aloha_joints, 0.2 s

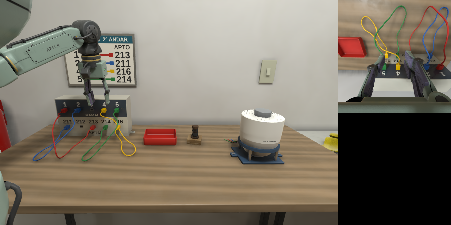R joints -54 112 69 77 -101 -105 -37, 787 118 199, 18 3 -98, -15 99 0, 50. Torso joints 584. Base. Camera 134 -243 362, 95 12 -29, 13 -99 1
[-0.948, 1.947, 1.212, 1.348, -1.770, -1.837, -0.648, 0.42, 0.584, 0.000, 0.000, 0.000]

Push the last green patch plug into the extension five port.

[-1.063, 1.943, 1.155, 1.448, -1.814, -1.866, -0.656, 0.75, 0.584, 0.000, 0.000, 0.000]
